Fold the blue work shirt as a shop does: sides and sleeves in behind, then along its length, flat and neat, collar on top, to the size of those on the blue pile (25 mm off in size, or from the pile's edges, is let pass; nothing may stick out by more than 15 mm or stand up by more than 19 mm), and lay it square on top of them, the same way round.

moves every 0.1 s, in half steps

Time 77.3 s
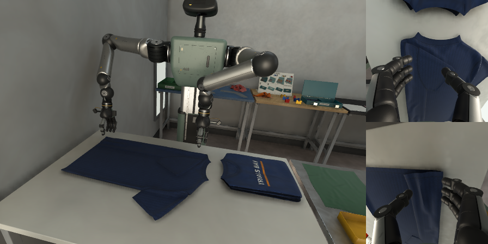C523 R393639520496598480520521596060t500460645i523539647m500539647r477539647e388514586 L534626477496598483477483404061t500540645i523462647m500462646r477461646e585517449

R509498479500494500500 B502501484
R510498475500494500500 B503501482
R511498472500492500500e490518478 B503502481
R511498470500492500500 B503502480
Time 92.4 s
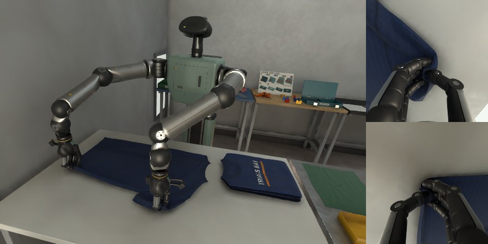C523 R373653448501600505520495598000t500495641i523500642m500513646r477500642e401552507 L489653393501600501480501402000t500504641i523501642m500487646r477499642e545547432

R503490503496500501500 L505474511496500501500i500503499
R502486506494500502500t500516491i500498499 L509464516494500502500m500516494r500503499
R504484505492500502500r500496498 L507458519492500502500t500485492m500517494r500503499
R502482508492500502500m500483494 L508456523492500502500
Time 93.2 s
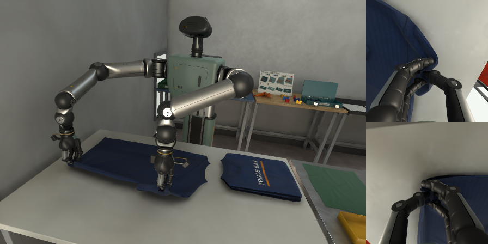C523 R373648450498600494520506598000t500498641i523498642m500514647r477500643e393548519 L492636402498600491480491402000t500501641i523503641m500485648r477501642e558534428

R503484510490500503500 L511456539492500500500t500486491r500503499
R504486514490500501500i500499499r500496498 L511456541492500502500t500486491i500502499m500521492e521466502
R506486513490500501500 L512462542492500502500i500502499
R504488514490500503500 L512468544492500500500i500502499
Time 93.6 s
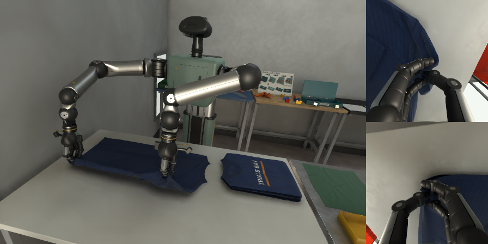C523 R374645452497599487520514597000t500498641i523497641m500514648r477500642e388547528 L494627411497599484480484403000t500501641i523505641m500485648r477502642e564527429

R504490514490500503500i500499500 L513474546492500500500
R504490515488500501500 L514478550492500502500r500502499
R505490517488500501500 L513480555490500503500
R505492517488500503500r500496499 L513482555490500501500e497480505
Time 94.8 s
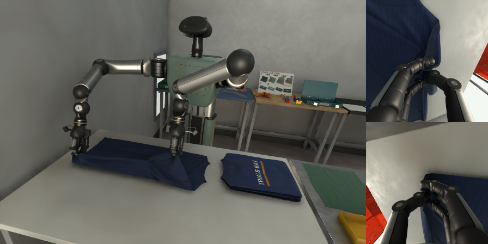C523 R375644461493593463519537591000t500498641i523496641m500514648r477499643e382548555 L501626444493594468481467408000t500501641i523505641m500485648r477503642e557516433

R504502514490500503500 L513526546e455510510
R505504511490500503500 L512530542496500501500e458520505
R505506511492500502500 L512536542
R503506512492500502500 L512540538498500501500
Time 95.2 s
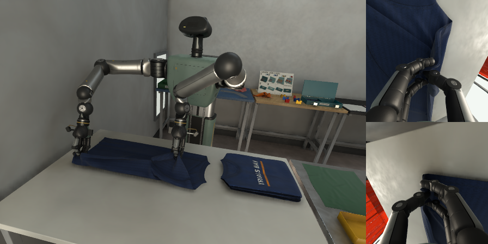C523 R376645463491590458518543588000t500498641i523496641m500514648r477498643e382549561 L503633454493594465481465408000t500500641i523505641m500485649r477503642e547519435

R503506512492500500500 L509538535496500501500
R503506512494500500500 L508534529
R505506509494500502500 L506532523
R504506507494500502500 L507530519t500486491
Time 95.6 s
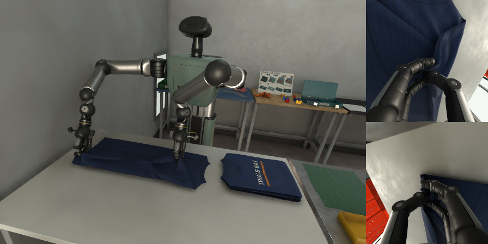C523 R376647465490588454518547586000t500498641i523496641m500514648r477498643e382550566 L504641459492593464481463409000t500500641i523505641m500485649r477503642e539526437

R504506507494500502500 L506526515
R504504505 L505520511
R504502505498500501500 L504514505498500501500
R503502503498500501500 L503510503
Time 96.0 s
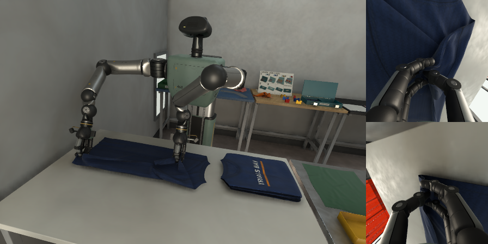C523 R376648466490587452517549585000t500498641i523496641m500514648r477498643e382551568 L505645461492593463481463409000t500500641i523506641m500485649r477503642e535531437

L503504503
hold
L502500501
hold
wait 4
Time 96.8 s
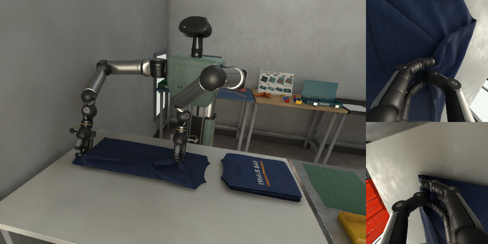C523 R376648466490587451517550585000t500498641i523496641m500514648r477498643e382551568 L505646461492593463481462409000t500500641i523506641m500485649r477503642e535532437

R501498498 L502498499
hold
hold
R502496501
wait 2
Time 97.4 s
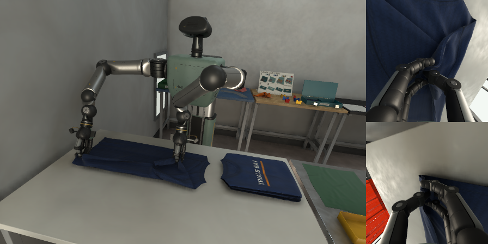C523 R376648466490587451517550585000t500498641i523496641m500514648r477498643e382551568 L505646461492593463481462409000t500500641i523506641m500485649r477503642e535532437

R504498505 L502500501
R503498510 L503500503
R504498514 L504502505
R504500515 L504502507
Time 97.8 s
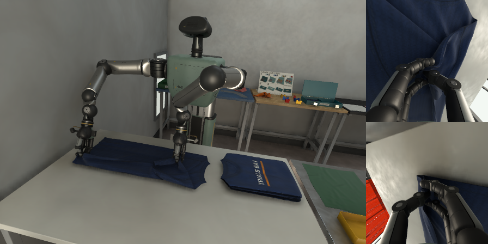C523 R377648468490587451517550585000t500498641i523496641m500514648r477498643e382551569 L505646462492593463481462409000t500500641i523506641m500485649r477503642e534532438

R505500517 L505502505
R505500517 L505502505
R504498515 L504504507
R504498514
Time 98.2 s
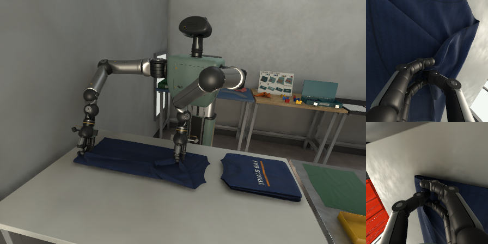C523 R377649471490587451517550585000t500498641i523496641m500514648r477498643e382551572 L505647463492593463481462409000t500500641i523506641m500485649r477503642e533533438

R503498512 L503502503
L503500503
hold
R502498501
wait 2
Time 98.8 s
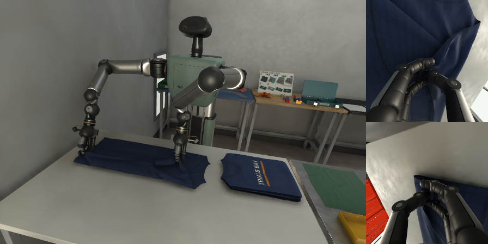C523 R378649472490587451517550585000t500498641i523496641m500514648r477498643e383551574 L505647463492593463481462409000t500500641i523506641m500485649r477503642e533533438

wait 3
R501496502t500512493i500502501m500483493r500499499 Lt500489493i500498501m500519492r500499500
R501494502t500495500i500516504m500497497r500513503 Lt500506501i500484505m500505497r500485504
R502492501502500499500t500475504i500532506m500514499r500524504 Lt500525504i500468506m500487498r500471505
Rt500471504i500536504m500520499r500528503 Lt500531504i500464504m500485498r500467504
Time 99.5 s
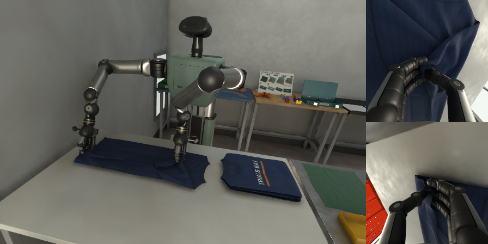C523 R377648472490587452517549585014t500487643i523516646m500519647r477514646e383551574 L505647463492593463481462409014t500512643i523485646m500480647r477485646e533533438

R502494501t500468503m500520500r500521502 L503498503t500529503m500481499r500478502
R503494503t500480501r500517500 Lt500521501i500485500m500487500r500485500
R503494503502500499500t500489500 L503498503t500512500m500493500
R503496503 L503498503t500506500
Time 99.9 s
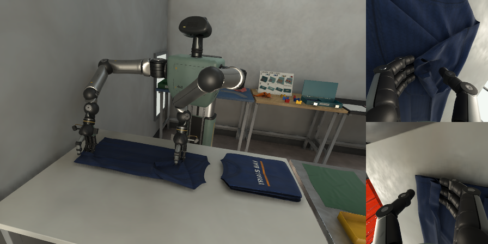C523 R377647473490588453518548586053t500464645i523535647m500535647r477534647e383551574 L506647464492593463481462409053t500536645i523465647m500465647r477466647e533533438

R503496503 L504498505
R504496505502500501500 L504498505
R504496505 L502498506e491488506
R504496505502500499500 L502498506e488480509
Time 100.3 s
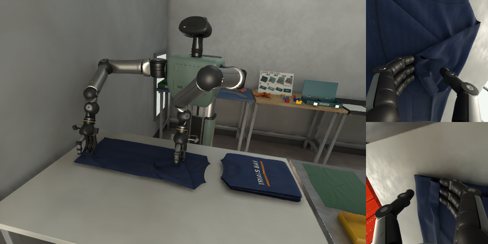C523 R378647474490588454517547586055t500463645i523535647m500535647r477535646e383550574 L506647465492593463481462409054t500537645i523465647m500465647r477465646e531532439

R503496510506500498500 L505496509502500499500e492480508
R503496512508500498500 L506496513504500499500e495482505
R506496513510500499500 L507498517506500498500e499490502
R505496517510500499500 L507498519e498496501
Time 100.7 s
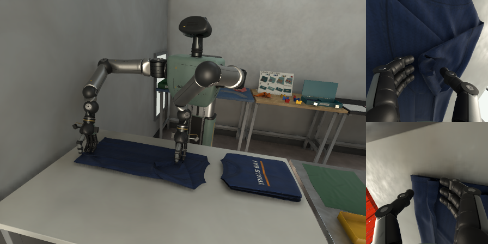C523 R378647476491591459518541589055t500463645i523535647m500536647r477535646e382550573 L506647467493594466481466408054t500537645i523465647m500465647r477465646e530529441

R505496519510500499500 L505496519504500499500e498498501
R505496519510500499500 L505494519504500499500
R504496515510500497500 L505494517504500501500
R503496512508500498500 L504494514506500500500
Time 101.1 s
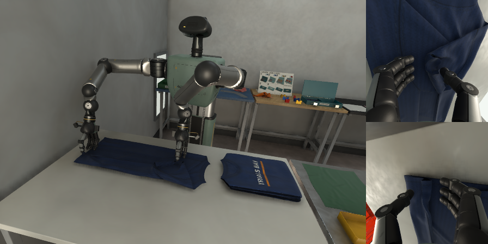C523 R379647480493593465519536592055t500463645i523535647m500536647r477535646e382549572 L507646471493595469481468407054t500537645i523465647m500465647r477465646e529529441

R504490507508500500500 L504490507
R505482505508500500500 L504482505504500499500
R505472503508500498500 L504474505504500499500
R504468505508500498500 L504470505504500499500
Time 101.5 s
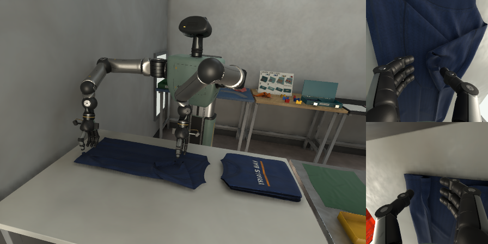C523 R379643481494596471519529594055t500463645i523535647m500536647r477535646e382548571 L507641472494596472480472406054t500537645i523465647m500465647r477465646e532526440

R504464505506500500500 L503464503504500499500
R504464501506500500500 L503464503504500499500
R504474501e498486486 L502478501e514484498
R502490501 L502492501e506492498
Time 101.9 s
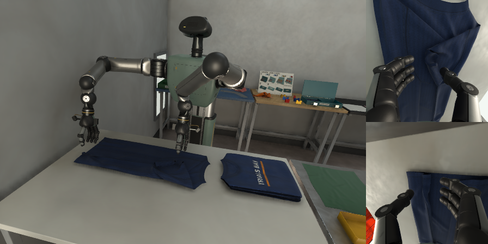C523 R380637481495597474519526595055t500463645i523535647m500536647r477535646e382546569 L507636473495597474480474406054t500537645i523465647m500465647r477465646e536520440

Le502496499
hold
hold
hold
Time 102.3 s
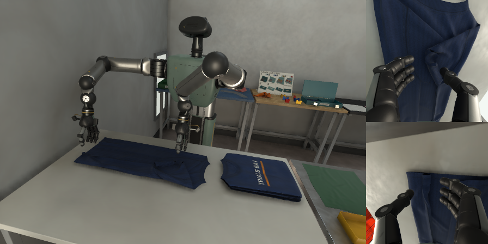C523 R380637481495597474519526595055t500463645i523535647m500536647r477535646e382545569 L507636473495597474480474405054t500537645i523465647m500465647r477465646e536520440

R506496498504500499500 L501500498504498501500
R509496495508500500500 L496500493508496500500
R514498490512500499500 L492498488513492501500
R518498489518500497500 L487498483517488502500
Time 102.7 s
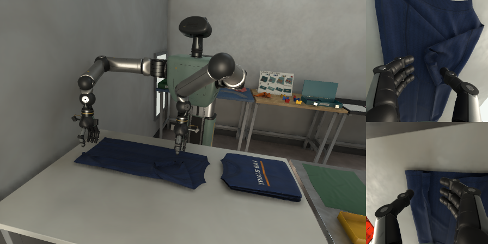C523 R381637480496598481520519596055t500463645i523535647m500536647r477535646e382545564 L506636471496598481485481403054t500537645i523465647m500465647r477465646e541521437

R521498486524500496500 L482500480525486499500
R524500483529500494500e507484405 L479502477529484500500
R527502484532500495500e515476396 L481504474532482502500
R525500485532500495500e526472389 L481504476534480501500
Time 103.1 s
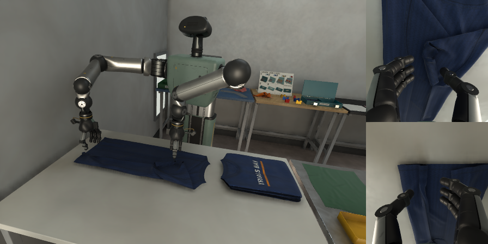C523 R386638476501600503520497598055t500463645i523535647m500536647r477535646e383541545 L501637466497600503498503400054t500537645i523465647m500465647r477465646e555524431

R521502486532500495500e535474391 L485506481534480501500
R518504489534500495500e544484386 L488508485534480501500
R514504492534502495500e549494391 L492508488534480501500
R512504492529502494500e554494400 L493506489532482502500
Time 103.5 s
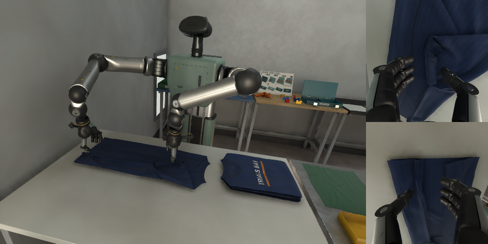C523 R389639474506596527520472594055t500463645i523535647m500536647r477535646e391537522 L498638463495596527513528405054t500537645i523465647m500465647r477465646e565531428

R510510497520500497500e541500431 L497514497521488501500
R506512500e525504462 L501518502508494500500
R504520505502500499500e518504474 L502522506
R502526506e512506482 L500528506
